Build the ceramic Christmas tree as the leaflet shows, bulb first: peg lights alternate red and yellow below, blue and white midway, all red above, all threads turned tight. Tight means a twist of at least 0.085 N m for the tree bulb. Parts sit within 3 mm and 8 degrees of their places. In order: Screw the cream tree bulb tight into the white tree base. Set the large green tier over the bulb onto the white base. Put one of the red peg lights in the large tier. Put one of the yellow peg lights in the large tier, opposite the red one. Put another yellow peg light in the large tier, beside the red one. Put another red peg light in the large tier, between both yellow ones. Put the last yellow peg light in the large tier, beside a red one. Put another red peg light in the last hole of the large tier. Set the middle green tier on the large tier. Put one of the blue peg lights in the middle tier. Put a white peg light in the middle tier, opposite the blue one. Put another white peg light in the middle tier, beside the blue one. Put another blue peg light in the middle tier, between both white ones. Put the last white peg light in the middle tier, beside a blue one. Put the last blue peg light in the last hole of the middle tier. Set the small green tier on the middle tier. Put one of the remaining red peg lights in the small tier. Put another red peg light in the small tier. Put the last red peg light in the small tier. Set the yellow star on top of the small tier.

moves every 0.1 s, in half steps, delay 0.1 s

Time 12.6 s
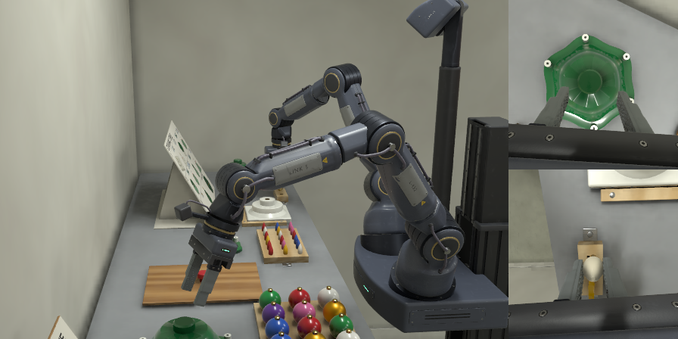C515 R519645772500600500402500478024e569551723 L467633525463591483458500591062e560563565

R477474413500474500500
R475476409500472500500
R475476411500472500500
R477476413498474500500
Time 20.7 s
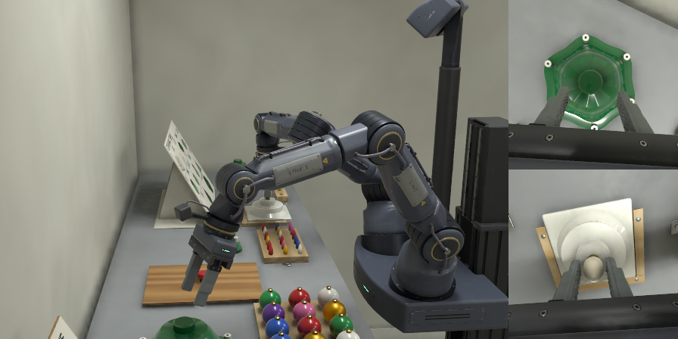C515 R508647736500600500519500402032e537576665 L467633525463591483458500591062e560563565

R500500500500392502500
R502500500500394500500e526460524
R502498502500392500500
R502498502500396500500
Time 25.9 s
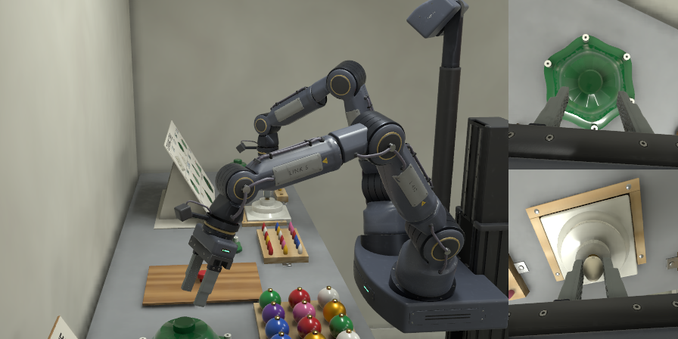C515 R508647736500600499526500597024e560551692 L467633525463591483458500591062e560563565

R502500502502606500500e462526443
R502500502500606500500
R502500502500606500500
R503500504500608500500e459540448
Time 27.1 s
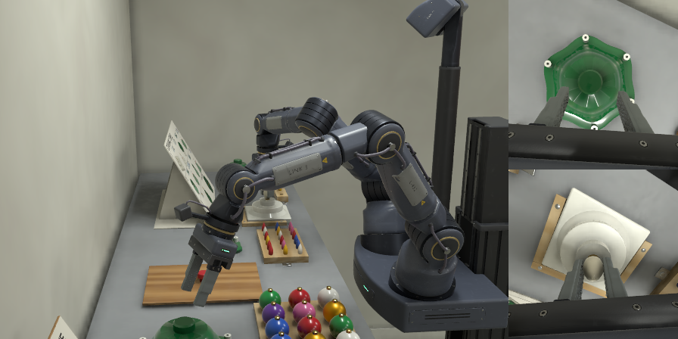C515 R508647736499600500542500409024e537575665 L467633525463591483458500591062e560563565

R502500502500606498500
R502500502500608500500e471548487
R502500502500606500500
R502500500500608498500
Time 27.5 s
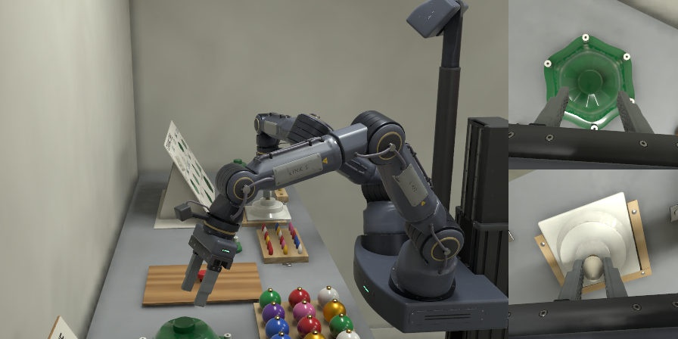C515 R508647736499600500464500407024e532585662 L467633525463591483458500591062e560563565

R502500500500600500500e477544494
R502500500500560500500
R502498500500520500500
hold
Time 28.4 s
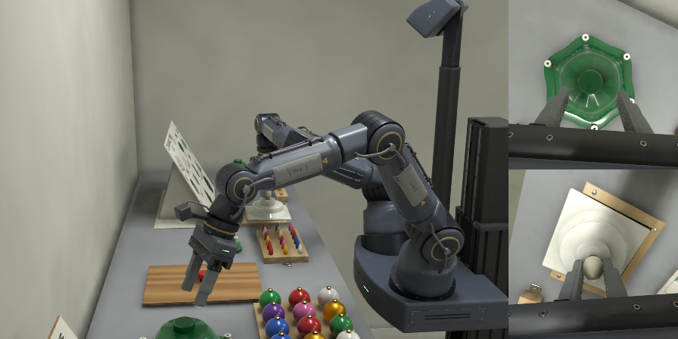C515 R508647736500600500418500443028e529591661 L467633525463591483458500591062e560563565

hold
R502500502500492500500
R502500502500454500500
R502500502500414500500e515468508
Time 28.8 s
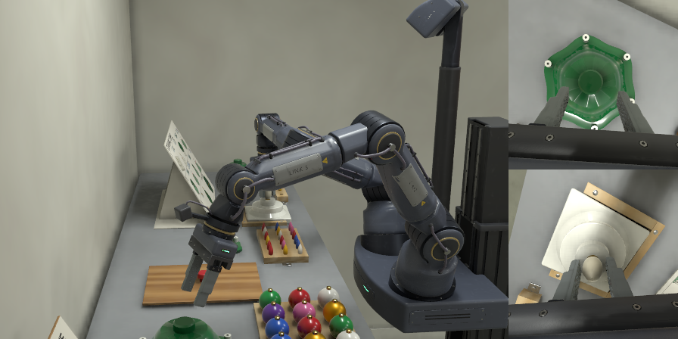C515 R508647736500600500427500431032e530589661 L467633525463591483458500591062e560563565

R502498502500396500500
R502498502500394500500e520460511
R502498502500392500500
R502500500500392500500
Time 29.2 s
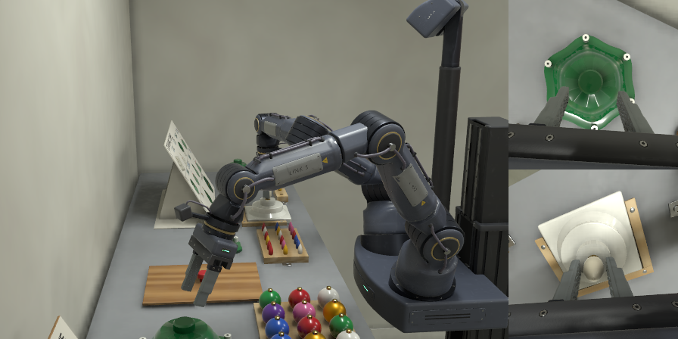C515 R508647736500600500499500400032e535580663 L467633525463591483458500591062e560563565

R502500500500394500500e525458518
R500498502500394500500
R500498502500392500500
R502498502500392500500e531458527
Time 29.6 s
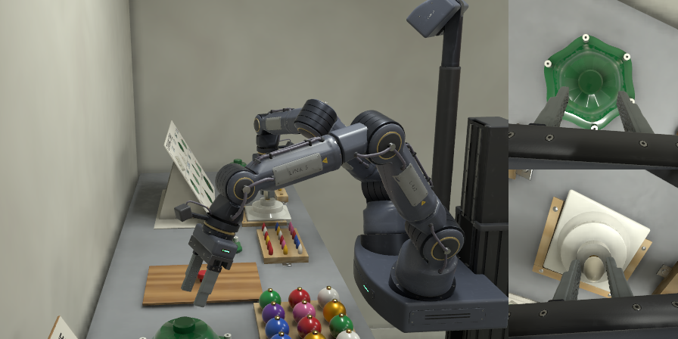C515 R508647736500600500572500431032e541569668 L467633525463591483458500591062e560563565

R502500502500396500500
R502500502500396500500e530462534
R502498500500394500500
R502498500500394500500
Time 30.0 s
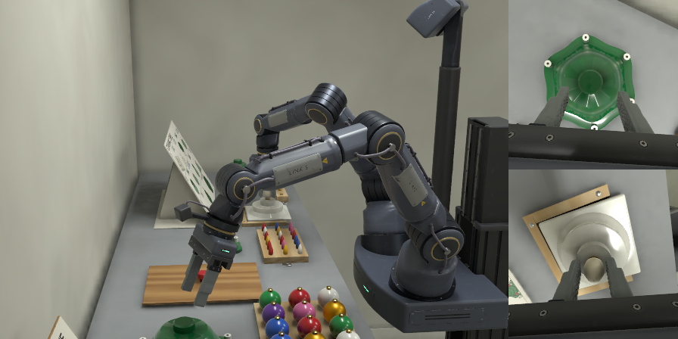C515 R508647736500600500599500514032e549560675 L467633525463591483458500591062e560563565

R502498502500394500500e532466543
R502498502500392500500
R502500500500394500500
R502500500498394500500e531476550
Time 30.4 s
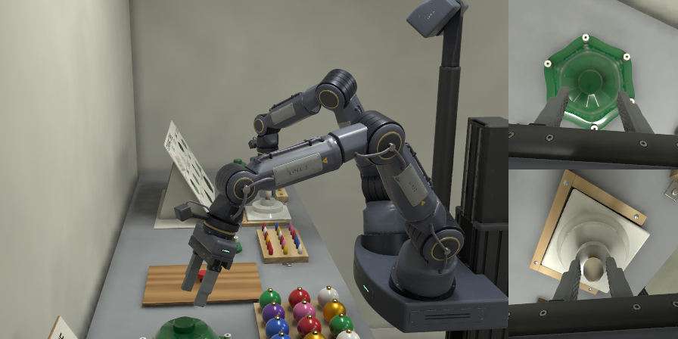C515 R508647736500600500558500581032e557553686 L467633525463591483458500591062e560563565

R502498502500394500500
R500498502500394500500
R502500502500396500500
R502498502500394500500e524490547
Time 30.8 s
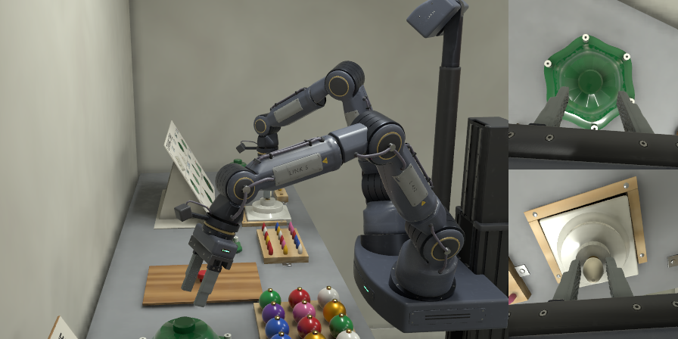C515 R508647736500600500480500598032e564549698 L467633525463591483458500591062e560563565

R502498500500394500500
R502498500500394500500
R502500502500396500500e516498538
R502500502500394500500
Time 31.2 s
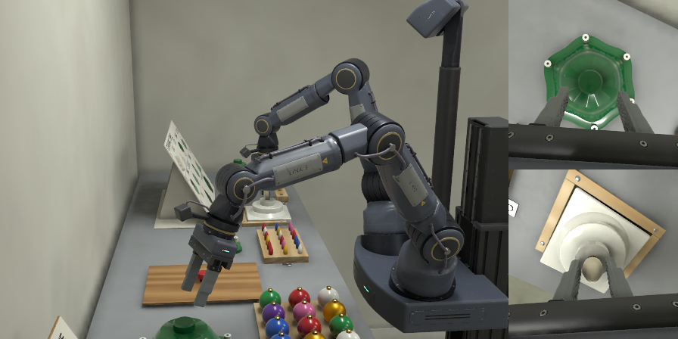C515 R508647736500600500421500561032e569548708 L467633525463591483458500591062e560563565

R502498500500396500500
R502498500500394500500e511500527
R502498500498396500500
R502500500498394500500
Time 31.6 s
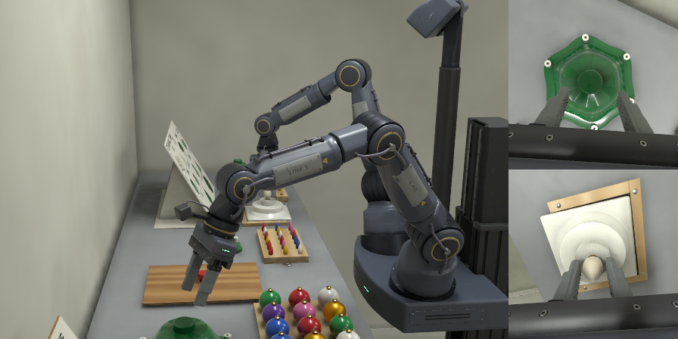C515 R508647736500600500401500486032e571548714 L467633525463591483458500591062e560563565

R502500502500394502500
R502498502500402502500
R502498500500438500500e498500502
hold
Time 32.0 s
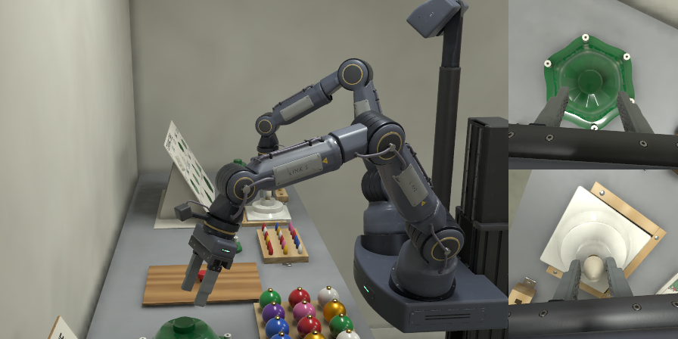C515 R508647736500600500432500426032e573548718 L467633525463591483458500591062e560563565

hold
R502498502500500500490
hold
hold
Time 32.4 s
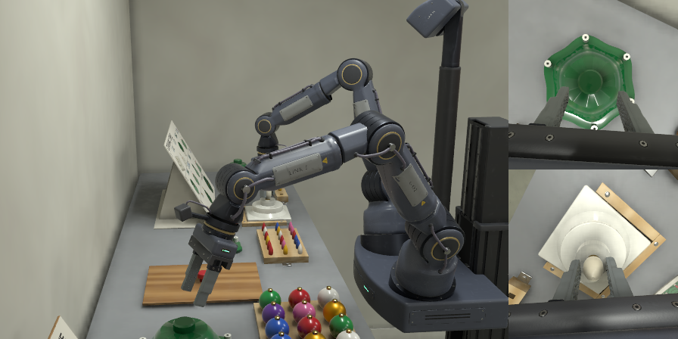C515 R508647736500600500432500426025e573548718 L467633525463591483458500591062e560563565

R502500500
hold
R502500500500502500497
hold
hold
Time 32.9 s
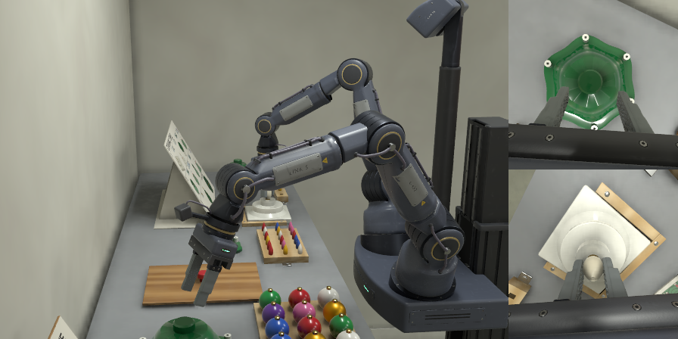C515 R508647736500600500432500427024e573548718 L467633525463591483458500591062e560563565

R502500500500544500500
R502500500500590500500
R502500500500604500500
R502500500500606500500e487498474
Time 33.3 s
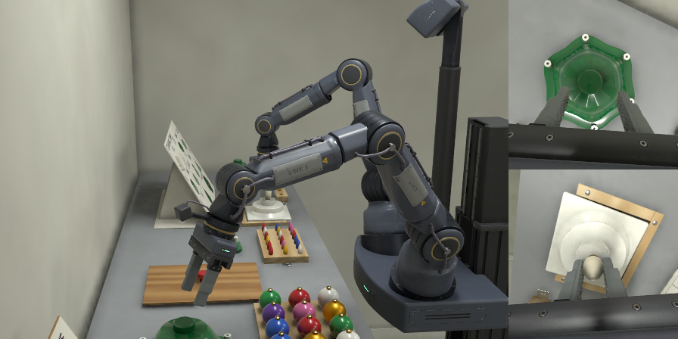C515 R508647736500600500402500482024e572548716 L467633525463591483458500591062e560563565

R502500500500606500500
R500500500500606500500
R500500500500608500500e482500466
R500500500500604500500
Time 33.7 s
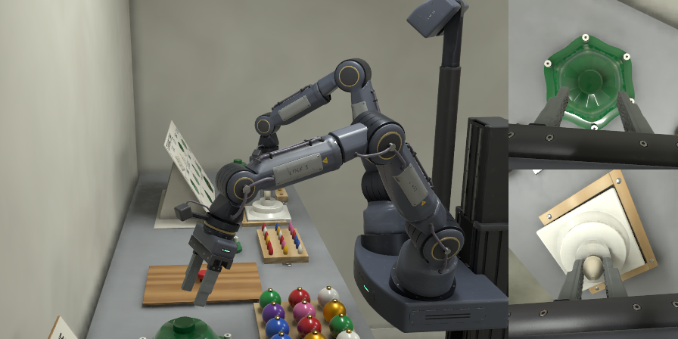C515 R508647736500600500414500550024e569547709 L467633525463591483458500591062e560563565

R500500500500606500500
R500500500500606500500e476506453
R500500500500608500500
R500500500500606500500
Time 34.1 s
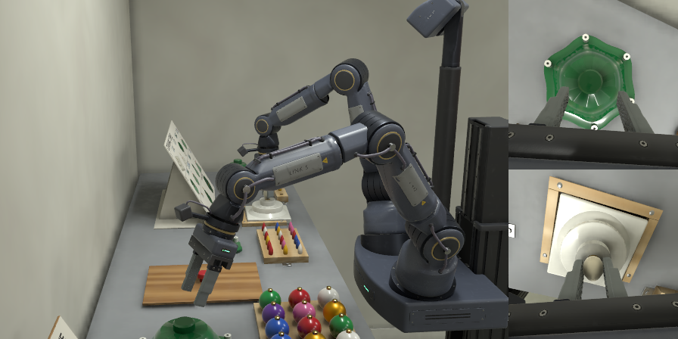C515 R508647736500600500487500599024e565548700 L467633525463591483458500591062e560563565

R500500502500604500500e466516445
R500500502500606500500
R500500502502606500500
R500500502500606500500e460526444
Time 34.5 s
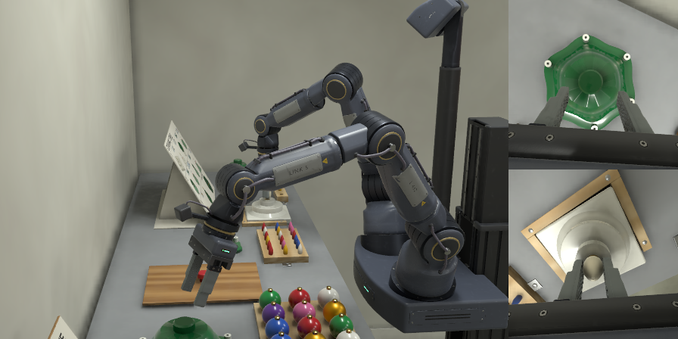C515 R508647736500600500563500578024e558552688 L467633525463591483458500591062e560563565

R501500504500608500500
R501500504500606500500
R503500504502606500500
R503500504502606500500e460544452
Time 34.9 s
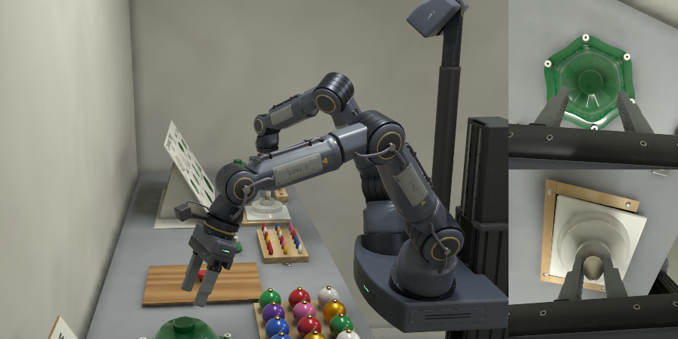C515 R508647736500600500598500518024e550558677 L467633525463591483458500591062e560563565

R503500504500606500500
R503500504500606500500
R503500504500606498500e462548466
R505500503500608498500
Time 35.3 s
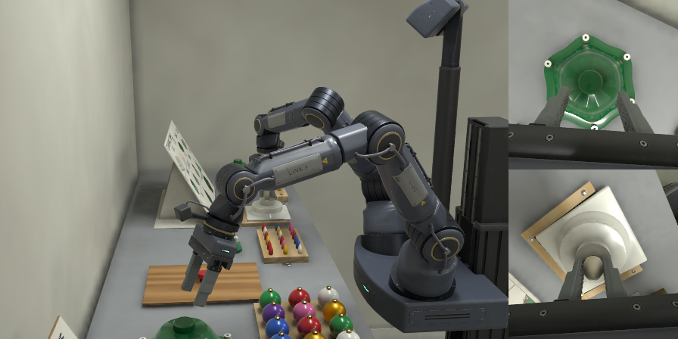C515 R508648736500600500574500433024e542568669 L467633525463591483458500591062e560563565

R504500501500606500500
R504500501500606500500e465550475
R504500501500606498500
R502500502500606498500
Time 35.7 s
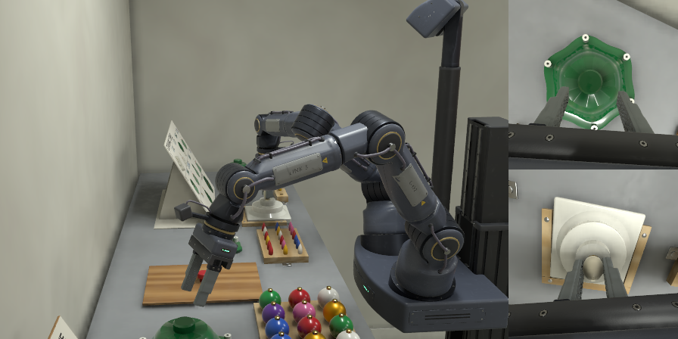C515 R508648736500600500513500401024e536578664 L467633525463591483458500591062e560563565

R502500502500606500500e473548486
R502500502500606500500
R504500501500606498500
R504500501500600498500e477544494
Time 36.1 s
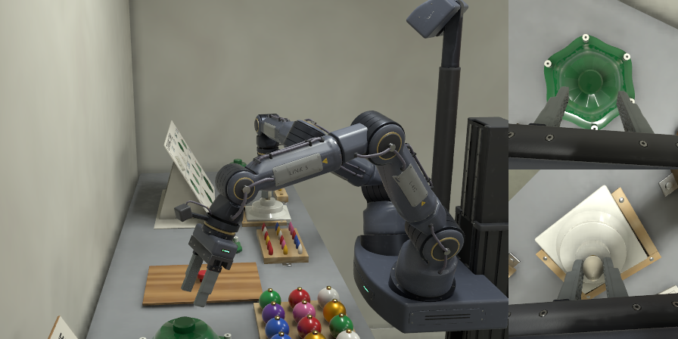C515 R508648736500600500438500422025e531587662 L467633525463591483458500591062e560563565

R502500502500564500500
hold
R502500502500504500500
hold
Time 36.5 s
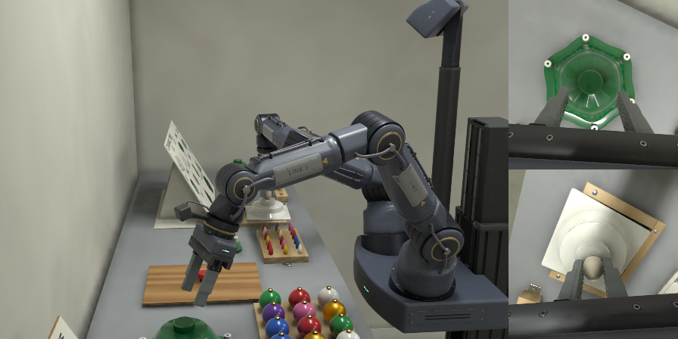C515 R508648736500600500419500442024e529591661 L467633525463591483458500591062e560563565

L500500500
L490502491
L479508483
L481526485
L488544492
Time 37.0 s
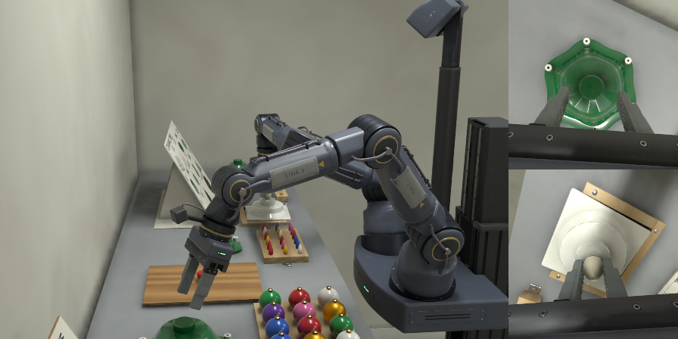C515 R508648736500600500419500442024e529591661 L464636522463591483458500591062e556567563

L495548497
L500542500
L502526502
L502510502
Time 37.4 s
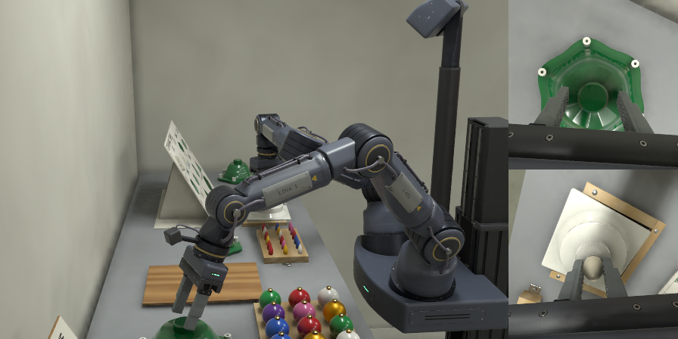C515 R508648736500600500419500442024e529591661 L463645522463591483458500591062e553569562

L504502501
hold
L502496500
R502500502500500500520 L500496500500500500460
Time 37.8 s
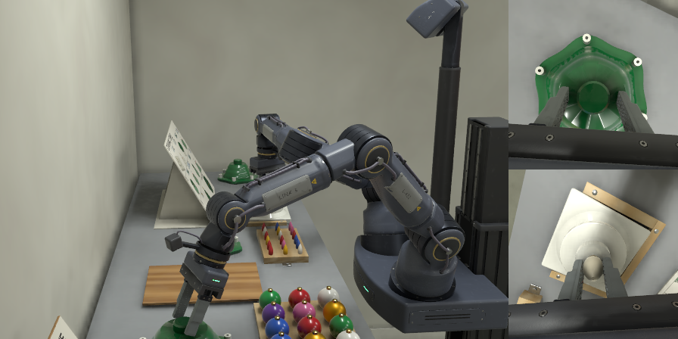C515 R508648736500600500419500442024e529591661 L463646522463591483458500591062e554569562

L500498502500500500460
L502498502500500500460
hold
L502498502500500500460
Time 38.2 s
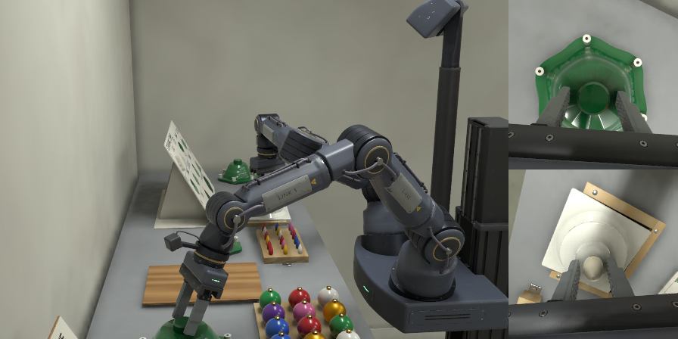C515 R508648736500600500419500442044e529591661 L463646522463591483458500591042e553570562

L502498502500500500460
R500500500500494500500 L502494502500500500490
R500500500500460500500 L502478502500500500490
R502498502500424500500 L503454504500502500490
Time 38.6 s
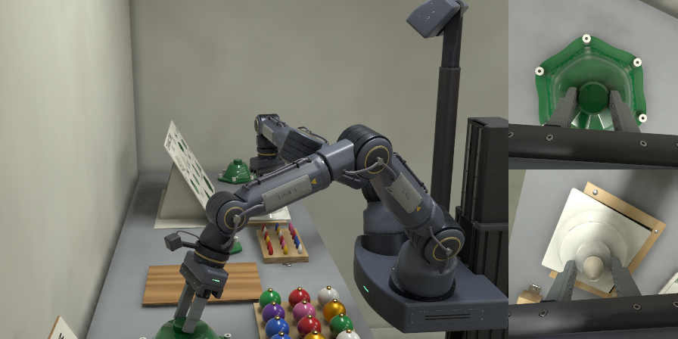C515 R508648736500600500422500437044e529589661 L463645522464592483458500591041e554569562

R502498502500408500500e517466505 L506422511498508502500
R502500502500406500500 L510402525498514502500
R502500502500406500500e518466511 L516402546500518502500
R502498502498408500500 L522416569500520502500
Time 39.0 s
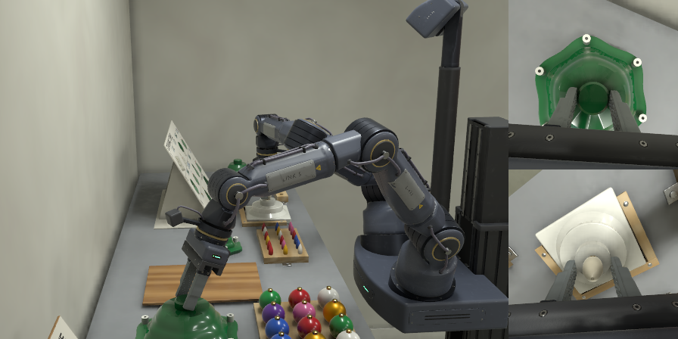C515 R508648736500600500480500402044e534581663 L464629525462592486465500594041e560563564

R502498502498406500500e521464515 L530434584500522500500
R502500502500406502500 L534450594500522500500
R502500502500406502500 L537464599500522500500
R502498502500406500500e524462520 L538472603500520502500
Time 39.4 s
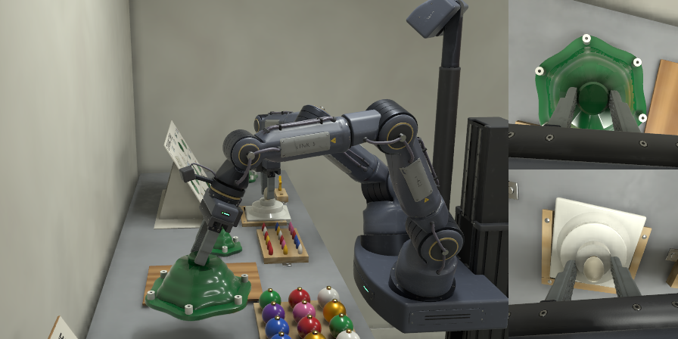C515 R508648736500600500550500414044e540572667 L471617544460591492481500598041e572555569

R502500502500406500500 L540480603500520500500
R500500502500406500500 L538488605500522500500
R502498502500404500500e527466528 L540492607500522500500
R502494502500412500500 L540494603500520500500
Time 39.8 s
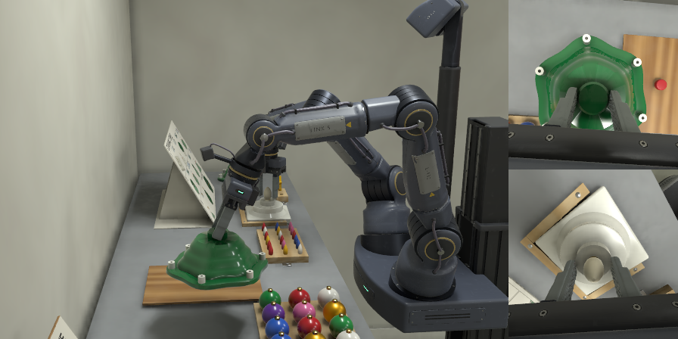C515 R508648736500600500597500477044e546564672 L480614569459591499499500600041e582550572

R502478500500446500500 L540496605502522500500
R500460500500480500510 L540498605502522500500
R501446504500488500500 L540498603500520500500
R498440511500482500500 L540498605500520500500
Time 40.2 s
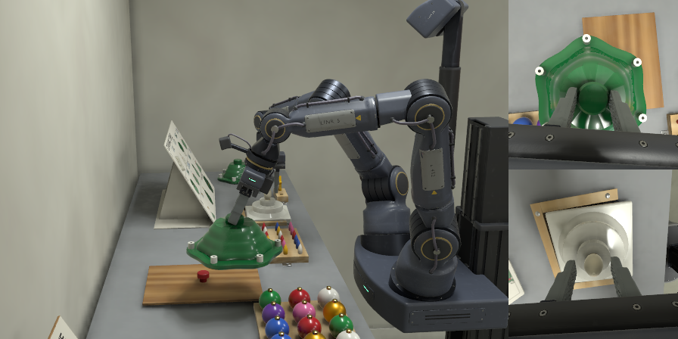C515 R508640737500600500600500505045e551559675 L488614592460591506515500599041e588548573

R492454524500472500500 L540498605500522502500
R485474533500466500500 L540498605500522500500
R482488539500464500500e487496543 L540498603500520500500
R481494544500464500500e481500544 L539498601500520500500
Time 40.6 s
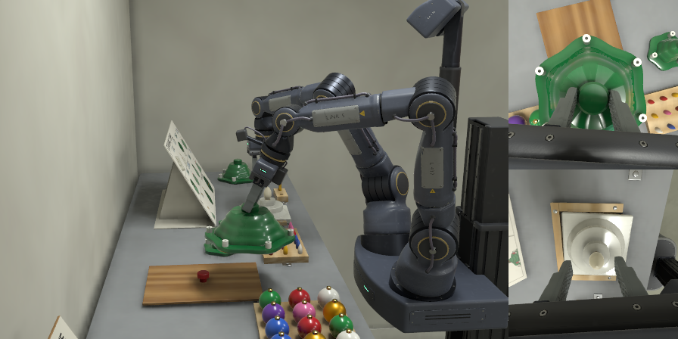C515 R505633743500600500596500529054e552556683 L497614615461591512531500595041e590547575

R481498544500462500500e482502548 L540498603500522500500
R481502544500462502500e484506547 L540498605502522500500
R481502544500462502500 L542498605502522500500
R481500542500464500500 L541498601500520500500
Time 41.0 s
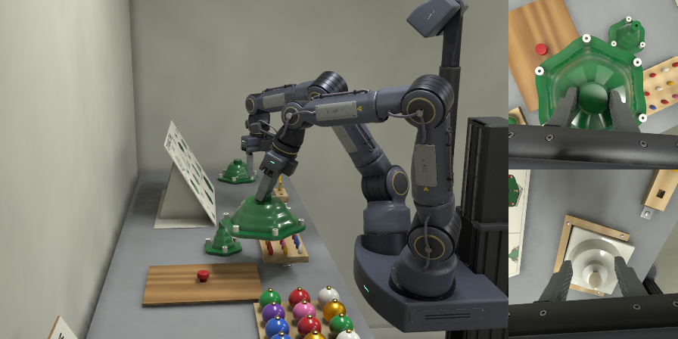C515 R501634752500600500585500552054e548557693 L505615635464591518544500590041e587547579

R481500542500464500500 L539498597500520502500
R481502544500462502500 L538498593500520502500
R481502542500462502500 L531498574500516500500
R481502542500462500500 L523496551500512500500
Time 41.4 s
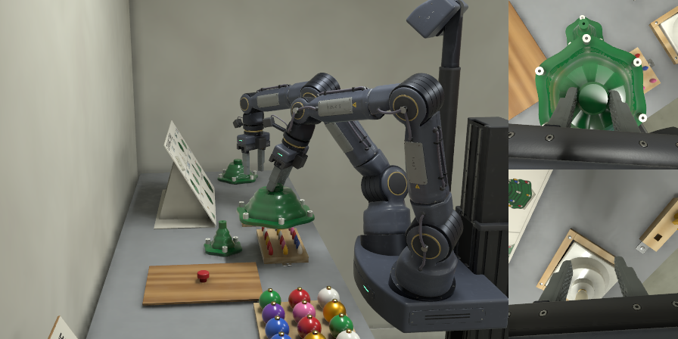C515 R496634762500600500567500574054e544560703 L513616657466591523557500582041e582546586

R481500542500464500500 L512496522
R481500542500464502500
R482502539500464502500
R484502537500466500500e477526532
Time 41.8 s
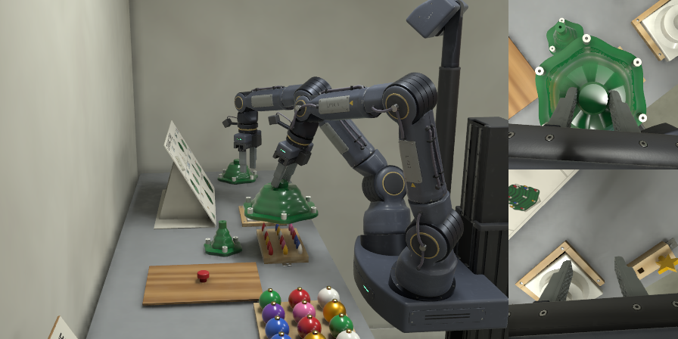C515 R491635771500600499543501590054e541564713 L515616662467591524560500580041e582546587

R487500531502474500500 L502496498
R491498520502482502500
R497498509500490502500
hold
